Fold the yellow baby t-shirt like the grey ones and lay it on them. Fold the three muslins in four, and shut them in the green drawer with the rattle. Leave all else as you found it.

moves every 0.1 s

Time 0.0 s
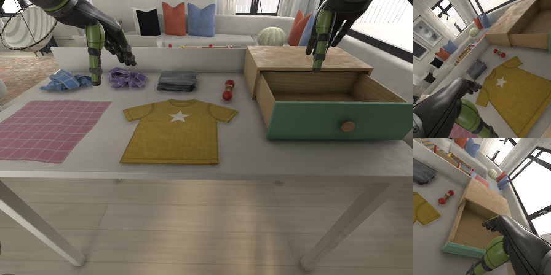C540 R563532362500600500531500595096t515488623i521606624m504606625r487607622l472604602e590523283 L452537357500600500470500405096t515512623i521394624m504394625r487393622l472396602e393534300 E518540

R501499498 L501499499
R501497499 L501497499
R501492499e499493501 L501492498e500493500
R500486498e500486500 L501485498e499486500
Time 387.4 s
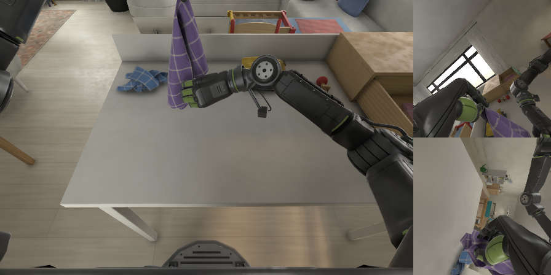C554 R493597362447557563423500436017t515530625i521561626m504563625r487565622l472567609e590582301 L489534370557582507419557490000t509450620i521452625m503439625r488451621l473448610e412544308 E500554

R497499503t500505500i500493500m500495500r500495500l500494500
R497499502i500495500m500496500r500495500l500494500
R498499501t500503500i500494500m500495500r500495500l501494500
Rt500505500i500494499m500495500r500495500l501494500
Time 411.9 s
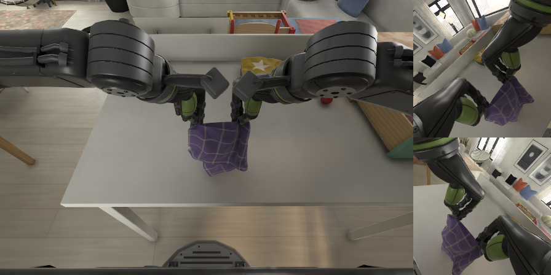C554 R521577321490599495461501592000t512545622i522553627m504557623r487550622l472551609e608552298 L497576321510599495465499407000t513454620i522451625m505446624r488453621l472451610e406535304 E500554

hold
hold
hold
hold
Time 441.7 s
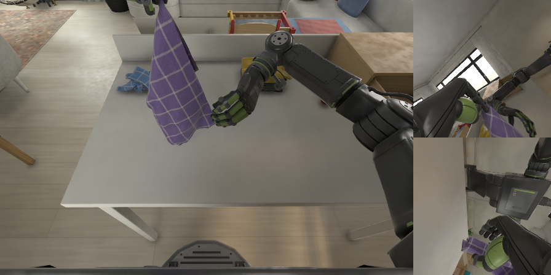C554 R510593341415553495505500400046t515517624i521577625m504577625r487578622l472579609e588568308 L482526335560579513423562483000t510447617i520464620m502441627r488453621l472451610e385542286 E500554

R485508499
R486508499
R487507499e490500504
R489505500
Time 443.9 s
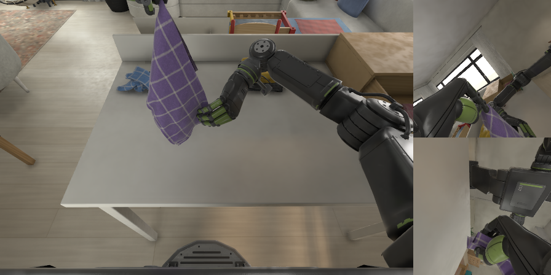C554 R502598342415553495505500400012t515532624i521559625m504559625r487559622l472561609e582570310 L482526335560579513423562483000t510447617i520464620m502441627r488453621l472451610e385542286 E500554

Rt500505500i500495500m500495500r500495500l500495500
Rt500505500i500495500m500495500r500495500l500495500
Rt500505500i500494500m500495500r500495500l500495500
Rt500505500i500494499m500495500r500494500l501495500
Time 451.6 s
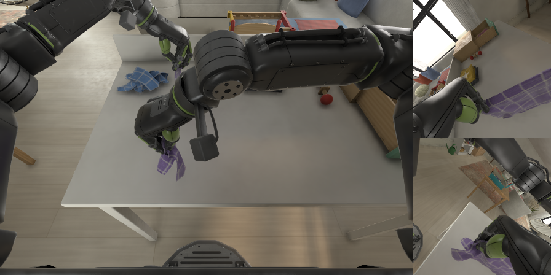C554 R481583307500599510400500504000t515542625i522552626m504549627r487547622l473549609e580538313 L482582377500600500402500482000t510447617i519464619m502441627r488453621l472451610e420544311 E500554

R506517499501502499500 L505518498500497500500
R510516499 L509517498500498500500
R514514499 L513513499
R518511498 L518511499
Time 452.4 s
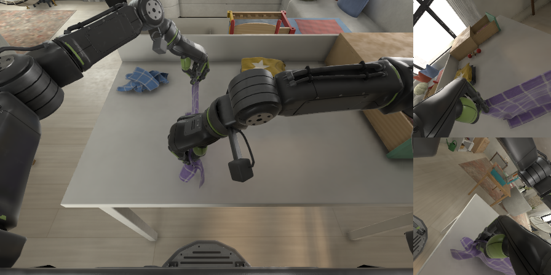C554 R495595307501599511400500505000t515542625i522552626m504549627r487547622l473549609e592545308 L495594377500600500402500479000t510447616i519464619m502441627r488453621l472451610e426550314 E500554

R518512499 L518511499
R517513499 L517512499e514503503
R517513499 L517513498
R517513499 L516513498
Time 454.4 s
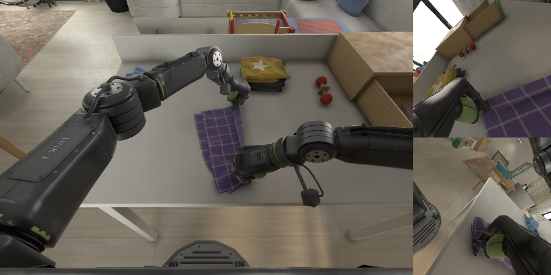C554 R529623308501599511400500505000t515542625i522552626m504549627r487547622l473549609e622557281 L529622377500600500404500473000t510447616i519464619m502441627r488453621l472451610e459563314 E500554

hold
hold
R499499499
hold
hold
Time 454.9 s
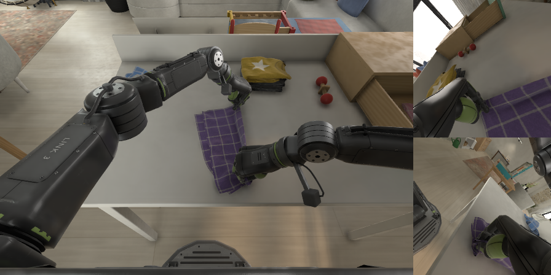C554 R530623307501599511400500505000t515542625i522552626m504549627r487547622l473549609e622557281 L530622377500600500404500473000t510447616i519464619m502441627r488453621l472451610e460563314 E500554

hold
hold
R498500499 L497499498
hold
hold
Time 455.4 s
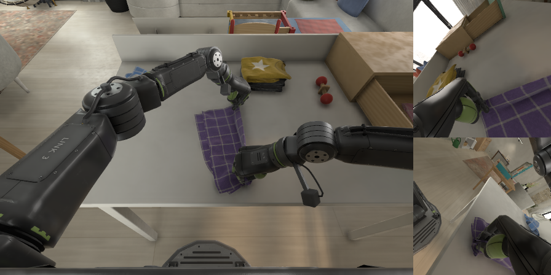C554 R529623307501599511400500505000t515542625i522552626m504549627r487547622l473549609e622558281 L529622377500600500404500473000t510447616i519464619m502441627r488453621l472451610e459563314 E500554

hold
R499499499
Rt507543472i496472485m501486491l500501500 Lt509480488
Rt504531483i497482491m501494494r500506501l498506501 L499498499500499499500t507491495i500500499m502509494r499493501l499494501
Rt501503496i499503499m500512500r500514501l498515501 Lt505514505i502482505m502497497r499485502l498482501
Rt500482500i499517500m499517499r499522500l499521501 Lt504530508i502466507m502488499r499478501l500477500
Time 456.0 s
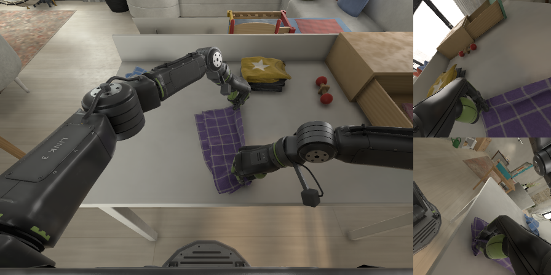C554 R529623307501599511400500505000t515543624i523554626m505553626r487554623l471555610e622558281 L529622377500600500404500472000t511446616i520461620m503439626r487446622l471444611e459564314 E500554

Rt500477501i499517499m500515499r500516500l500515500 Lt504534508i503469506m501488499r500485500
Rt500478501i498517499m500513499r501509499l501507499 Lt505528506i500481503r501491499
Rt500491500i499507499m500507500r501505499l501506499 Lt502509501i499492500m500497500r501495499l501496499
Rt500499500i499502500
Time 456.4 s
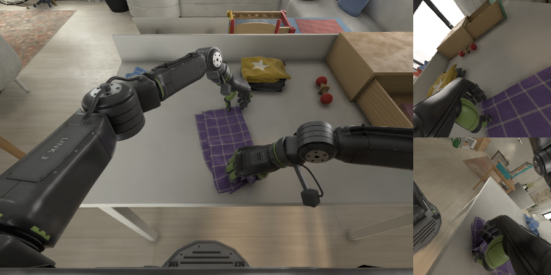C554 R529623307501599511400500505035t515521624i521572625m504570625r488569622l472570610e622558281 L529622377500600500404500472034t515479625i522432626m504428625r487431622l472427610e459564314 E500554

R499499499499500500500 L498497498
R499498499498500500500 L493493494500496500500r500499500e483494504
R499495500497500500500 L487489489500492500500e466487506
R499491500496500500500 L484483487500491500500t499499500
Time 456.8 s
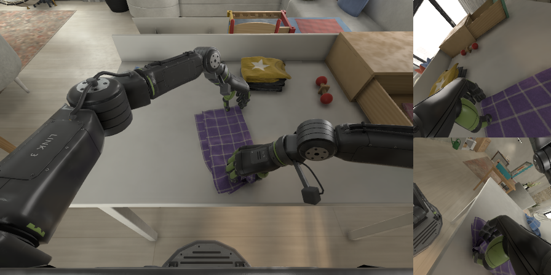C554 R529623307501600508400500505036t515522624i521572625m504572625r488572621l472575610e622557281 L527620375500600500406500466036t516479624i521428626m504428625r487428621l473425609e451560315 E500554

R499486500495500500500 L485478486500491499500
R499482500495500500500e500488503 L486471487500491499500
R499479499496500501500 L484468485500491500500
R495483498497500500500 L477475475499493500500
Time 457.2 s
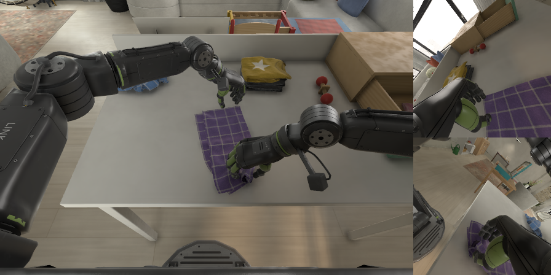C554 R529616307500600501400500505036t515522624i521572625m504572625r488572621l472575610e622553282 L521609369500600501411501454035t515478624i521428626m504428625r487428621l473425609e437550316 E500554

R491489496 L469485463499495500500
R488492496 L465489457499495500500
R488492495 L464490456499495500500e456483484
R489492495 L465494457499496500500e457487481
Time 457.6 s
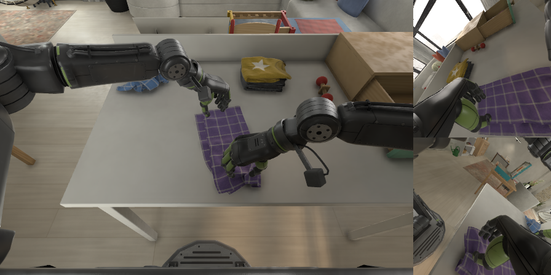C554 R526612306500600500400500505036t515522624i521572625m504572625r488572621l472575610e620552286 L509604355500600501415501448035t515478624i521428626m504428625r487428621l473425609e417542310 E500554

R490493496 L466497457499496500500e460491479
R489496496 L466500457499496500500
R489498495 L466500457499496500500
R489498495 L465499457499495500500
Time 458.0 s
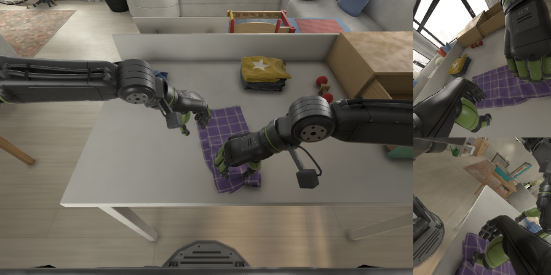C554 R521610305500600500400500505036t515522624i521572625m504572625r488572621l472575610e617551289 L492603335501600501419501442035t515478624i521428626m504428625r487428621l473425609e399540300 E500554

R489499496 L465499458499495501500
R489499496 L466499458500496501500
R490499496 L468499460500496500500
L480500475e481500476
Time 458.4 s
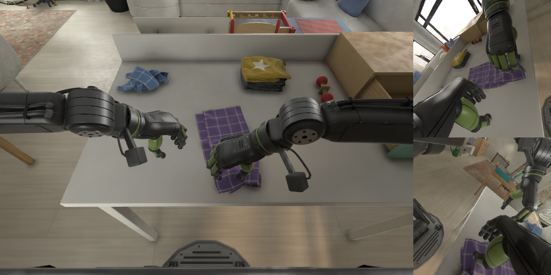C554 R517610303500600500400501505036t515522624i521572625m504572625r488572621l472575610e614552293 L477603317501600501423501436035t515478624i521428626m504428625r487428621l473425609e384542285 E500554

L494500491
R501500500500500501500 L501500500499500501500
hold
L501499499
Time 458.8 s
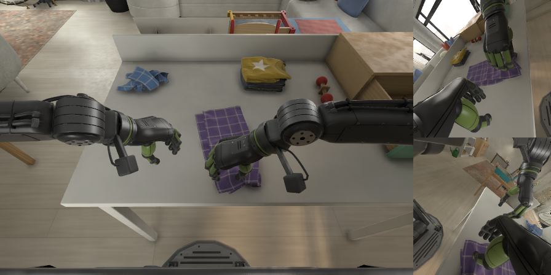C554 R516610303500600499400500505036t515522624i521572625m504572625r488572621l472575610e614552293 L476603315501600500424500435035t515478624i521428626m504428625r487428621l473425609e383542283 E500554

hold
hold
hold
R501499499 L501499500
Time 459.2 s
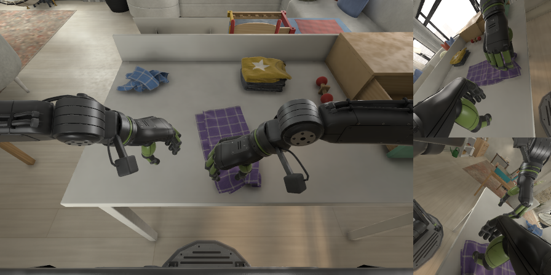C554 R516610303500600500400500505036t515522624i521572625m504572625r488572621l472575610e614552293 L476603315500600500424500435035t515478624i521428626m504428625r487428621l473425609e383541284 E500554

hold
hold
hold
R496502498500499500500
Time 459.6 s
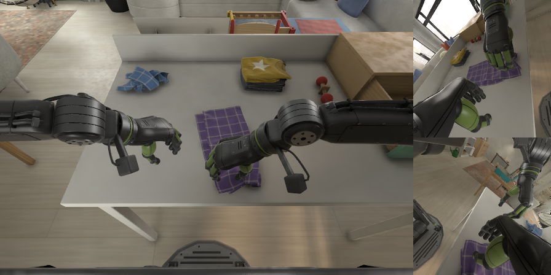C554 R516610303500600500400500505036t515522624i521572625m504572625r488572621l472575610e614552293 L476603315500600500424500435035t515478624i521428626m504428625r487428621l473425609e383541284 E500554

R491506498500498500500
R487512498501497500500
R486516497501497500500
R488519497500497501500
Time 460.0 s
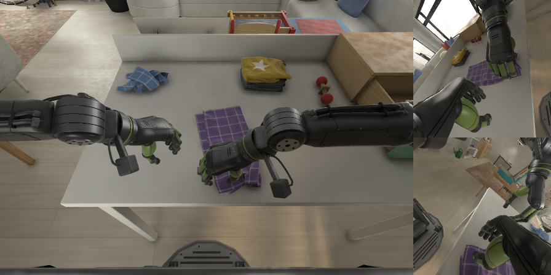C554 R511615303500600500400500501036t515522624i521572625m504572625r488572621l472575610e609555297 L476603315500600500424500435035t515478624i521428626m504428625r487428621l473425609e383541284 E500554

R491520498
R496517498
R498512498e496505502
R500506498
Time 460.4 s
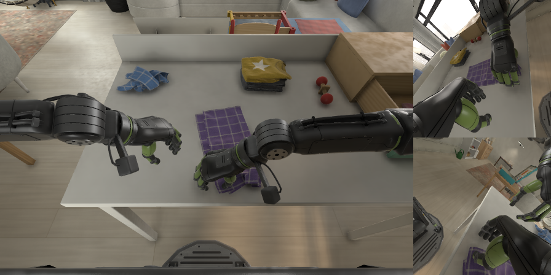C554 R509623302499600500400499500036t515522624i521572625m504572625r488572621l472575610e607560299 L476603315500600500424500435035t515478624i521428626m504428625r487428621l473425609e383541284 E500554

R500502499
hold
R500499499
hold
R501502499
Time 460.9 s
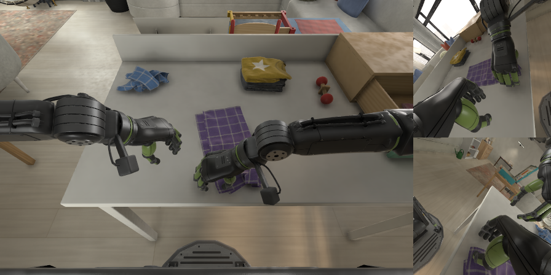C554 R509623302499600500400499500036t515522624i521572625m504572625r488572621l472575610e606560299 L476603315500600500424500435035t515478624i521428626m504428625r487428621l473425609e383541284 E500554

R501506499
R500506499
R500504499
R501504499
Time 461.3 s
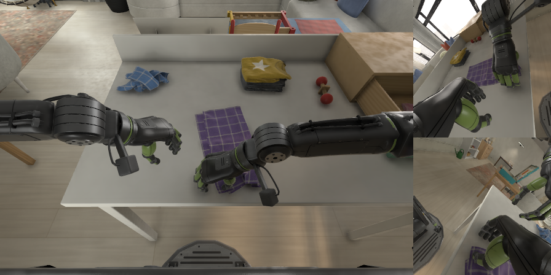C554 R509625302499600500400499500036t515521624i521572625m504572625r488572621l472575610e606561299 L476603315500600500424500435035t515478624i521428626m504428625r487428621l473425609e383542284 E500554

R501503499
hold
R500502500
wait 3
R501502499500500500500
